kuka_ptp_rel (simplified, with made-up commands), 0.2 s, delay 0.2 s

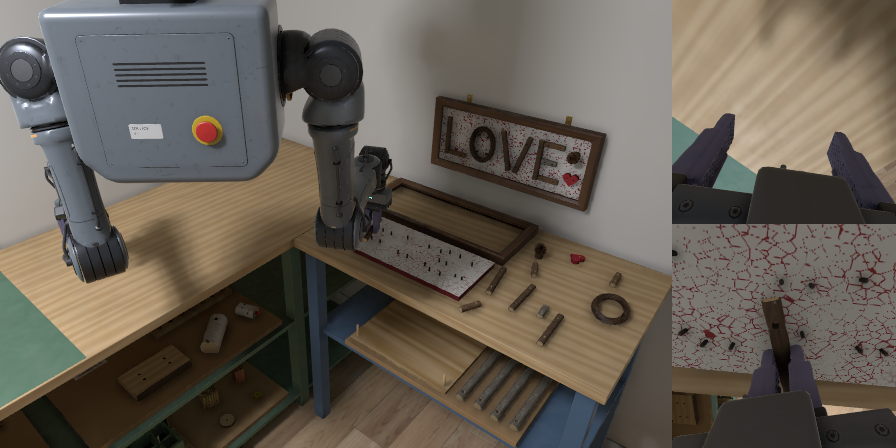R joints 1 0 13 92 4 -93 6, 426 -344 68, 0 0 -100, -40 -92 0, 14. L joints -16 -10 30 120 -1 -101 -38, 286 392 130, 1 0 -100, -14 -99 0, 94. Torso joints 645. Base. Camera -869 -262 869, 85 1 -52, 0 -100 -2

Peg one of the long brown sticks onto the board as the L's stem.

R: PTP_REL {A1 0.06, A2 0.00, A3 -0.03, A4 -0.05, A5 0.00, A6 0.01, A7 0.02}
R: GRIP(0.2)
L: PTP_REL {A1 0.07, A2 0.04, A3 0.00, A4 -0.03, A5 0.00, A6 -0.02, A7 0.00}
SET_base({forward 0.6, left 10.4, turn_left 1.30})
